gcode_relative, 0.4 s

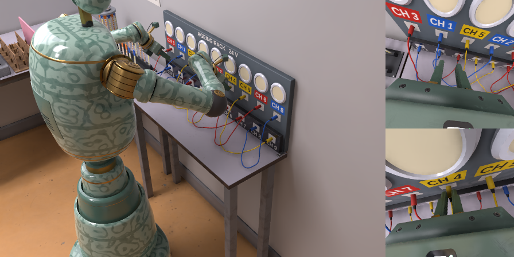R 577 -97 160, 62 -1 -79, -2 -100 0, 11. L 489 238 205, 64 -1 -76, -1 -100 0, 28. Base. Camera -423 -1338 1149, 44 67 -60, 81 -58 -5

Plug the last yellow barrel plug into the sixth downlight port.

T1 G91 G1 X-0.9 Y0.0 Z-0.3 A-0.1 B0.6 C-0.1 S28.4
M100 (base) 0.3 0.0 0.0
